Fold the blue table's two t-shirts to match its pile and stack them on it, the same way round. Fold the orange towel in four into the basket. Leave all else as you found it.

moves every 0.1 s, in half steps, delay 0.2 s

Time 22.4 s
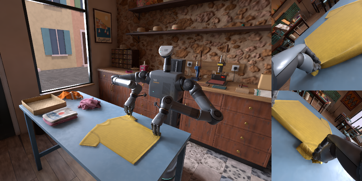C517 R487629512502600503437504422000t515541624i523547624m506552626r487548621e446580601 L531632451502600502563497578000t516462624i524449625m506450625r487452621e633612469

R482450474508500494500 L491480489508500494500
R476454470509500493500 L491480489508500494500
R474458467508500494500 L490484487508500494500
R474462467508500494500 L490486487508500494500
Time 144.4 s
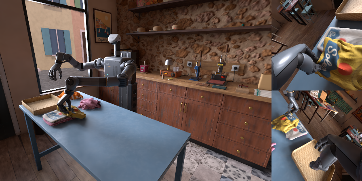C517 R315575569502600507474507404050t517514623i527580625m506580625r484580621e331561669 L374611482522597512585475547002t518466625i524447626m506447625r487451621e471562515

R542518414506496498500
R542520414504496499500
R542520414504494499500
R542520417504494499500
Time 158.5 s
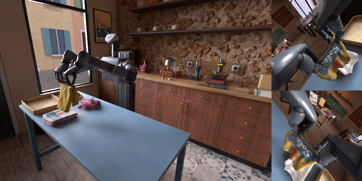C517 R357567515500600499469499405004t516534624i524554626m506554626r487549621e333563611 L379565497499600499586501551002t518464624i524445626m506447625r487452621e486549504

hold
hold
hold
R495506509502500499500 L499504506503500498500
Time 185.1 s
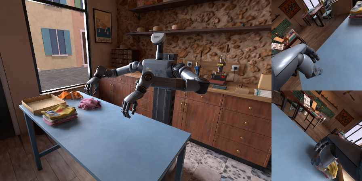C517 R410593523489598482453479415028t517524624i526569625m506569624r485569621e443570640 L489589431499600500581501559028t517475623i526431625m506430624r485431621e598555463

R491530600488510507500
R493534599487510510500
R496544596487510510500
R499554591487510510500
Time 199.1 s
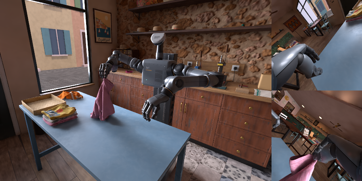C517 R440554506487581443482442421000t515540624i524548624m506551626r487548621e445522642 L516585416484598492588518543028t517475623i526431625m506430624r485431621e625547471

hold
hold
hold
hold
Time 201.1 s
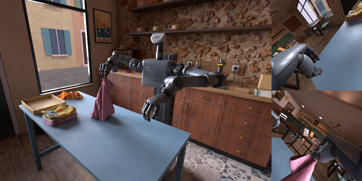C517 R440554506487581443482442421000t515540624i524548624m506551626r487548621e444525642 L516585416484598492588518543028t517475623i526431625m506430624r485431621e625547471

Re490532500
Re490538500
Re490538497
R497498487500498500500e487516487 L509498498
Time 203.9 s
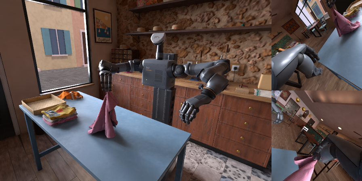C517 R458559443511584447518446418000t515540624i524548624m506551626r487548621e432551574 L560580402482598493592519535028t517475623i526431625m506430624r485431621e640528486

hold
hold
R500500503
hold
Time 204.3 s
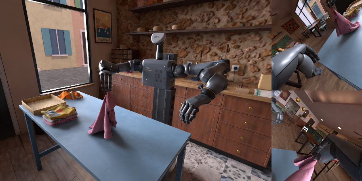C517 R458559443511584447518446418000t515540624i524548624m506551626r487548621e433551574 L560580402482598493592519535028t517475623i526431625m506430624r485431621e639528486

hold
hold
hold
hold
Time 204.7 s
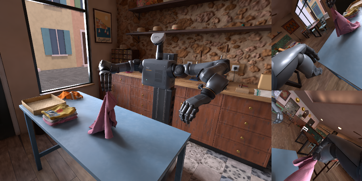C517 R458559443511584447518446418000t515540624i524548624m506551626r487548621e432551575 L560580403482598493592519535028t517475623i526431625m506430624r485431621e639528486

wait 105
Rm500486492
hold
hold
hold
hold
hold
hold
hold
hold
hold
hold
hold
hold
hold
hold
hold
hold
hold
hold
hold
hold
hold
R501500502
R511506504503498500500
R522514509
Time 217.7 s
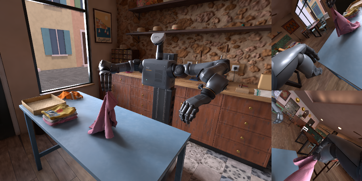C517 R458560444511584447518446418000t515541624i524548624m506551626r487548621e432551575 L560580403482598493592519535028t517475623i526431625m506430624r485431621e639528486

R534522514504496502500e498502507
R545532519504494502500
R549534518504492502500
R549538515507492502500
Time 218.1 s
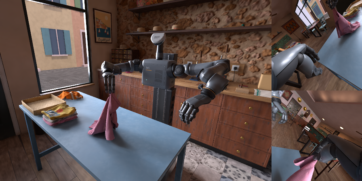C517 R465564446512586450521449417000t515541624i524548624m506551626r487548621e432553576 L560580403482598493592519535028t517475623i526431625m506430624r485431621e639528486

R547538512507492502500
R547540509506492501500
R545544503506492501500
R540548497508492501500
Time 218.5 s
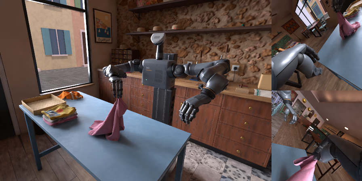C517 R477574449514588455527453416000t515541624i524548624m506551627r487548621e433557575 L560580403482598493592519535028t517475623i526431625m506430624r485431621e639528486

R536548488507494502500
R534550482507494502500
R533550477507494502500
R532548476507496502500 L501500502500502500500
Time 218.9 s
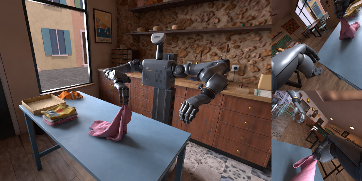C517 R484584447515591460531458415000t515541624i524548624m506551627r487548621e436560570 L560580403482598493592519535028t517475623i526431625m506430624r485431621e639528486

R529548475507496502500
R530550477507496502500
R530550477505496504500
R529550475505496504500
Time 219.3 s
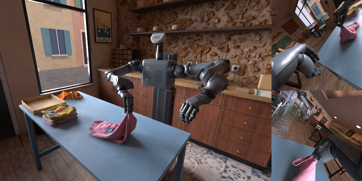C517 R491595442514593466535463414000t515541624i524548624m506552627r487548621e442563562 L560580403482598493592519535028t517475623i526431625m506430624r485431621e639528486

R527552476508496504500
R524554479508498504500
R517554477505498504500
R511554471505500504500
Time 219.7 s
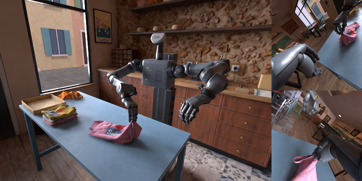C517 R497607437512595471539469413000t515541624i524548624m506552627r487548621e448566555 L560580403482598493592519534028t517475623i526431625m506430624r485431621e640528486

R504552466507500502500e536496462
R498550461507500502500
R491546459505500504500
R490544460505500504500
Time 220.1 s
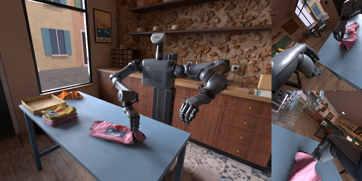C517 R498619430511597476540474412000t515541624i524548624m506552627r487548621e456566547 L560580403482598493592519534028t517475623i526431625m506430624r485431621e639528486

R490534467505500504500
R492524476
R494512489501502502500
hold
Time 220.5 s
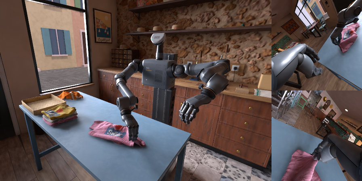C517 R495627422509598480540478411000t515541624i524548624m506552627r487548621e467566539 L560580403482598493592519534028t517475623i526431625m506430624r485431621e639528486

L498498501
hold
hold
R500502497503500500500t507535482i498480490m500486492 L498502501t500504500i500497500m500497500r500497500
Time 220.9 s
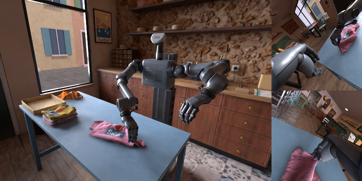C517 R495627422508598480540478411000t515541624i524548624m506552627r487548621e468566539 L560580403482598493592519534028t517475623i526431625m506430624r485431621e639528486

R500504497504500502500t505523489i499490495m500494495r499506500 L495506504500500497500
R502504496505500504500t503500498i501508500m500512500r499516501 L493508508502500496500i500497500r500497500
R504506495507500502500t502482500i502521500m500518498r498523500 L492508509502500493500
R504506495507500502500t503478500i502521501 L492510509
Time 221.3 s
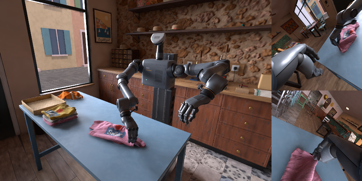C517 R495628422507598483540482410000t515541623i524552624m506558626r486558622e471565538 L559581404484599494592517535034t517478623i526428625m506428624r485428621e639528485

R504506495508500504500t502479501i502519500m500512499r499510499 L492510509502500496500
R502506493508500504500t500491500i501508500r500504499 L492510509504498495500
R502506493507500502500t500498500m500503500 L490508507501500494500
R502506496505500504500i500499500r500501500e541484484 L492506506501500494500
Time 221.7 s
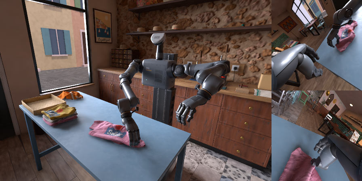C517 R496629420505599489540488409037t517520624i526573625m506573625r485572621e478564534 L557584406489599496593512535035t517479623i526428625m506428624r485427621e639530485

R503498498t500501500i500499500e527484486 L493506508
R502480499501500502500e490484497 L495506506
R503456500500502500500 L494506505500498500500
R504430505500506500500 L489506506502496499500
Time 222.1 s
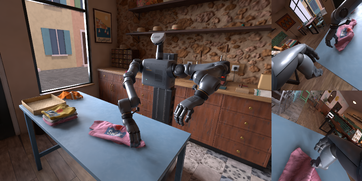C517 R496627420503600491540490409036t517521623i526572625m506573625r485573621e483560532 L556585407490599496593510536035t517479623i526428625m506428624r485427621e639530484

R503410510502508499500 L486506508502496499500
R488412527503514500500 L487508510500496497500
R470422543503518500500 L489508509499496498500
R451438555502518499500 L487508510500494500500
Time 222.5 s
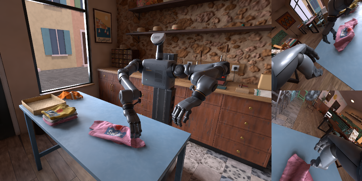C517 R496611422502600491534491406036t517521623i526572625m506573625r485573621e467551536 L553587408492600497592509538035t517479623i526428625m506428624r485427621e639531484

R441452561502516499500 L487508510502494499500e497492500
R436462564502514499500e428468560 L486508508500496497500e499500498
R434468566502512499500 L486508508499496498500e496502495
R433472567503512500500 L489512509502494499500
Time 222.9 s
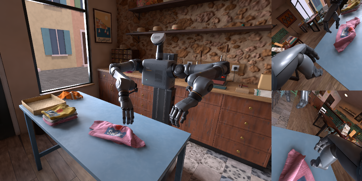C517 R482599437501600491521491403036t517521623i526572625m506573625r485573621e449544548 L550589410493600497590507542035t517479623i526428625m506428624r485427621e638531483

R433476567504512499500 L488508507
R430480566504512499500 L486508508500496500500
R430486566503512500500 L486510508499494498500
R428490568502514499500e465484572 L489510509500494497500
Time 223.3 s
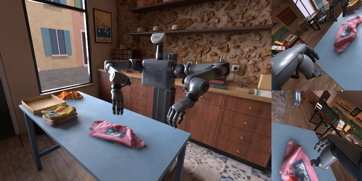C517 R469594450501600493512493401036t517521623i526572625m506573625r485573621e437540563 L548591412494600498589507545035t517479623i526428625m506428624r485427621e638532483

R430494569502516499500e470480573 L489508509502496499500
R430496569503516500500 L487510510502496499500
R431500568504516499500 L487510510502496499500
R431502568504518499500 L488510507502494499500
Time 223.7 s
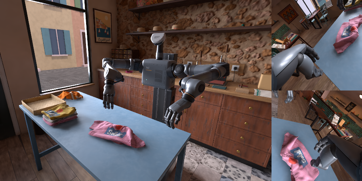C517 R454592465500600493501493400036t517521623i526572625m506573625r485573621e430536580 L545593413495600498587505549035t517479623i526428625m506428624r485427621e637534482

R431502571503518500500 L488510507499494498500
R431504571503516500500 L488508507499496498500
R432504570502516499500 L487508510502496499500
R432506570503518498500e503482566 L487510510502494499500
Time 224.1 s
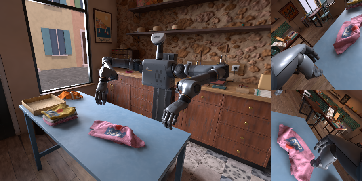C517 R437593483500600496486496401036t517521623i526572625m506573625r485573621e428535596 L542595415497600498585504552035t517479623i526428625m506428624r485427621e637535481

R432506570504518499500e506480564 L488510507
R431508568503518500500e508484557 L488508507499496498500
R432512570503516500500 L487508510500494497500
R432512570503516500500 L487510510502494499500
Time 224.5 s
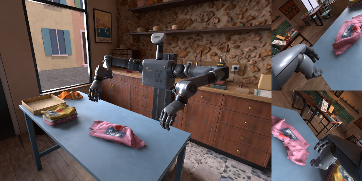C517 R422595498500600497473497404036t517521623i526572625m506573625r485573621e429531611 L539597417498600499583503555035t517479623i526428625m506428624r485427621e636538480

R436514567502516499500 L488510507
R447512553502514499500 L491508505500498500500
R464510538503510500500 L494504505502496499500
R482506519 L497502502
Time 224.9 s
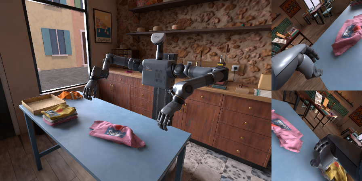C517 R409597511500600498462499407036t517521623i526572625m506573625r485573621e432529621 L537599419498600499582502558035t517479623i526428625m506428624r485427621e635540479

L500502500500500500500
R500498500
R500498500
R503500498 L497500502
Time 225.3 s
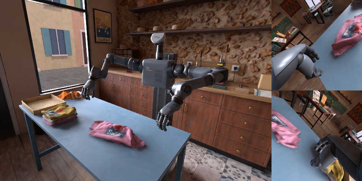C517 R407598513500600499461499408036t517521623i526572625m506573625r485573621e432529623 L537600419498600500581501558035t517479623i526428625m506428624r485427621e635540478

R515506486500498500500 L483502511
R529512472500494500500 L465508520
R544522456500490500500 L443518531500502500500
R557532443500488500500 L428526540500504500500
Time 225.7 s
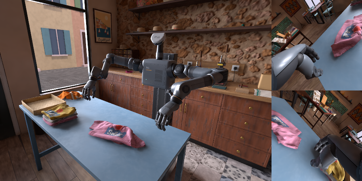C517 R412599509500600499464499407036t517521623i526572625m506573625r485573621e431530620 L531601422499600500581501558035t517479623i526428625m506428624r485427621e633543477

R559542439500486500500e485526444 L423536544500504500500
R555552443500484500500 L426544542
R551558448500484500500 L431552535498504501500
R546566452500484500500 L436560532
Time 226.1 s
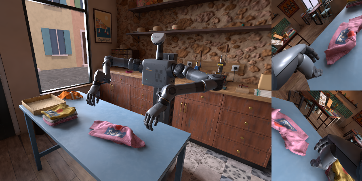C517 R423608497500600500473500404036t517521623i526572625m506573625r485573621e428536609 L517608430499600500583501556035t517479623i526427625m506428624r485427621e624556472

R538574458497488500500 L442568527500504500500
R532576466497492500500 L451574522
R522566476 L465564514
R513548485 L480548507
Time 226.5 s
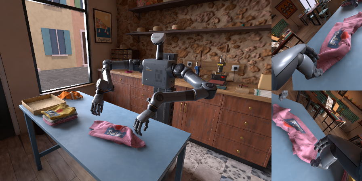C517 R432625487500600499483499401036t517521623i526572625m506573625r485573621e427547598 L503625436499600500584501554035t517479623i526427625m506428624r485427621e613569470

R505524494 L492526503
hold
hold
hold
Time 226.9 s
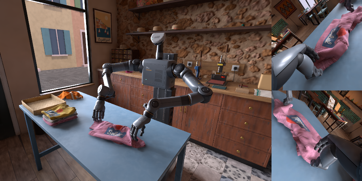C517 R433630486500600499483499401036t517521623i526572625m506573625r485573621e428552595 L501629437499600500584501554035t517479623i526427625m506428624r485427621e610573471

hold
R500500500
R500508500 L502506499
R498520501 L502518499
R498530501 L502528499
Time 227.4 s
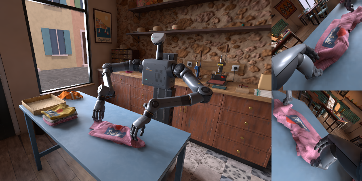C517 R433631486500600499483499401036t517521623i526572625m506573625r485573621e428553595 L501630437499600500584501554035t517479623i526427625m506428624r485427621e610573471

R500532500 L500530497
R498524501e501506494 L500524500
Re499498496 L500512500e499500498
hold
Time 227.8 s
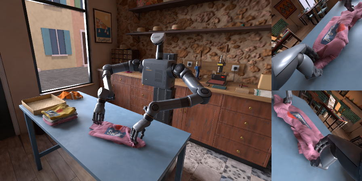C517 R433637486500600499483499401036t517521623i526572625m506573625r485573621e429556594 L501635436499600499584502554034t517479623i526428624m506428624r485427621e610576472

Lm500499501
hold
R502502499
R502504499
R499504498
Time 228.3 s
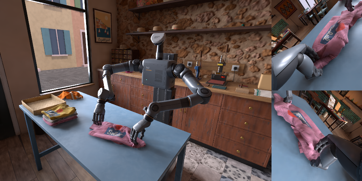C517 R433637486500600499483499401036t517521623i526572625m506573625r485573621e429555594 L501635436498600499584502554034t517479623i526428624m506428624r485427621e610575472

Li500499501
R500504500
Lm500498501
Ri500501500 Li500498500
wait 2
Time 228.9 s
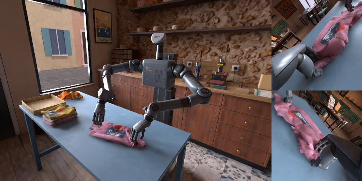C517 R433637486500600498483498401035t517521623i526572624m506573624r485573621e429556594 L501635436498600499584502554035t517479623i526428625m506428625r485427621e610575472

R499504498t500505500i500496500m500495500r500495500 Lt500496500i500505500m500505500r500505500
L499506498
R498504497i500496500m500495500r500495500 L498506497t500496500i499505500m500506500r500505500
Rt500504500i500496500m500495500r500495500 L498506497t500496500i499506500m500506500r500505500
R499504498t500504500i500496500m500495500r500495500 Li499506500m500506500r500505500
R499504498t500504500i500496500m500495500r500495500 L499506498t500497501i499506500m500506500r500505500
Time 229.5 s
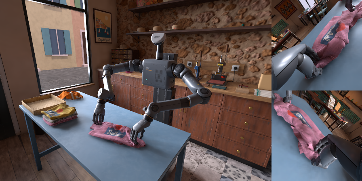C517 R433637486500600498483498401025t517526624i525567624m506566624r486566621e429556593 L500635436498600499584502554023t517474623i525434625m506435625r486434621e609575472

R498504497t500504500i500496500m500495500r500495500 L498506497t500497501i499506500m500506500r500505500
R498504497t500504500i500496500m500495500r500495500 L498506497t500496500i499506500m500506500r500505500
R499504498t500505500i500496500m500495500r500495500 L499506498t500494500i499506500m500506500r500505500
R499504498t500505500i500496500m500495500r500495500 L499506498t500493500i499507500m500506500r500505500
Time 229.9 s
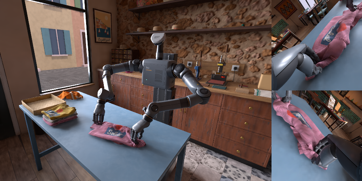C517 R433637485500600498483498401016t517529624i525563625m506561624r486560621e429556593 L500635435498600499584502554013t517471624i525440625m506441625r486440621e608576472

R499504498t500505500i500495500m500495500r500495500 L499506498i499507500m500506500r500505500
R498504497t500505500i500495500m500495500r500495500 L499506498t500493499i499507499m500506499r500505500
Rt500505500i500495500m500495500r500495500 L499506498t500493499i499507498m500506499r500505500
R499504498t500506500i500495500m500495500r500495500 L498506497m500505499r500505500
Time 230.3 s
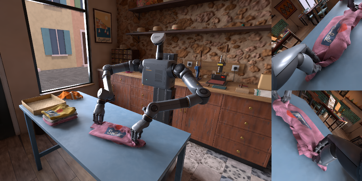C517 R433637484500600498483498401006t517535624i525558625m506555625r487554621e429556592 L499635435498600499584502554002t517466625i524447626m506448625r487446621e608576471

Rt500506500i499494500m500495500r500495500 L499506498t501484495i499510497m500505498r500505500
Rt500507500i499494500m500494500 Lt503470488i499517493m500508496
Rt500506499i499493498 Lt505461481i498523489m500511494
Rt501512496i499493497m500496498 Lt505460481i498523489
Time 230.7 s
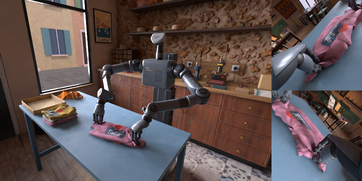C517 R433637484500600498483498401000t517537625i524554626m506551626r487548621e429556592 L499635435499600499584502554000t516466625i524450625m506449625r487452621e607576471

Rt503527490i499485494m500491495
Rt505538482i498479491m500488493
Rt506541480i498477490m500486493 Lm500512494
Ri498477489
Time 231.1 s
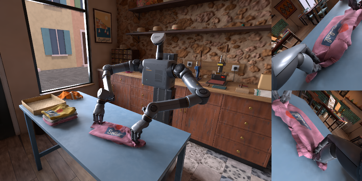C517 R433637484500600498483498401000t517538625i524552625m506551626r487548621e429556592 L499635435499600499584502554000t516465625i524449625m506449625r487452621e607576471

hold
Rt506540480 Lm500512493
hold
R498504501 L500504500
R500490503502504499500 L502490499
R501472504502508499500 L502470499500498500500
R502444506500514500500 L501444502500496500500
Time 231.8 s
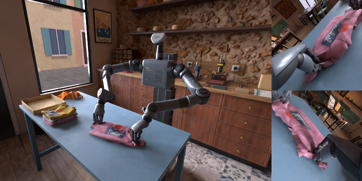C517 R433635484500600499481499402000t516539625i524552626m506551626r487548621e429555592 L499633434499600500584501554000t516465625i524449625m506449625r487452621e607575471

R503426508500518500500 L502426503500496500500
R503420510500518500500 L504420502500496500500
R505420509500518500500 L504422499500496500500
R505422509500516500500 L504424499500496500500
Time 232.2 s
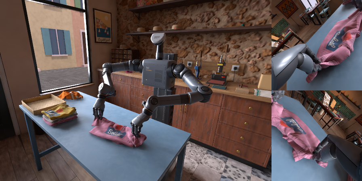C517 R433619486500600499469499405000t516539625i524552626m506551626r487548621e428550596 L500618435499600499582502557000t516465625i524449625m506449625r487452621e609570469

R503422510498516501500e497458515 L506422501498494501500
R504422512495512504500 L505422504494492505500e514466495
R505422514492510506500 L509422505492492506500
R507422515490508507500 L510422507492492509500
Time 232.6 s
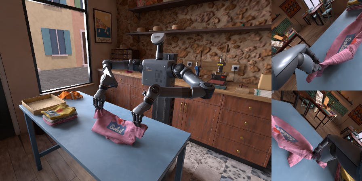C517 R434604488498600497459496409000t516539625i524552626m506551626r487548621e427541600 L500603435497600497580505560000t516465625i524449625m506449625r487452621e611563468

R507422515490508507500 L512424509492492509500
R504424515492508506500 L515424509490492507500
R504426515492508506500 L515426509492492506500
R504438512492506506500 L512440509495494506500
